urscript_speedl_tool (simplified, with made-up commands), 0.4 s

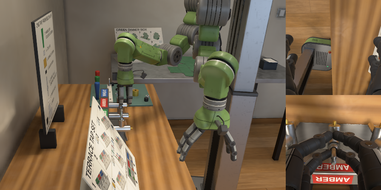R -57 502 1095, 0 100 0, 18 0 -98, 0, tips 18 -7 146, 18 6 146, -18 11 146, -18 -11 146. L 203 460 673, 0 100 0, -100 0 -7, 126, tips 18 74 147, 18 -74 147, -18 -74 147, -18 74 147. Base. Camera 648, 2 39 92, 100 -4 0

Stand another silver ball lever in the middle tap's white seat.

right: speedl(in_tool([-0.001, -0.001, 0.003, 0.00, 0.00, 0.00]), a=5)
right: rq_move(238)
right: set_thumb([0.000, -0.028, 0.002])
right: set_index([0.000, 0.033, 0.003])
right: set_middle([0.000, 0.021, 0.004])
right: set_ring([0.000, -0.024, 0.004])
left: speedl(in_tool([0.000, 0.000, 0.000, 0.00, 0.00, 0.00]), a=5)
left: rq_move(0)
left: set_thumb([0.000, 0.000, 0.000])
left: set_index([0.000, 0.000, 0.000])
left: set_middle([0.000, 0.000, 0.000])
left: set_ring([0.000, 0.000, 0.000])
set_base([0.000, 0.000, 0.000])
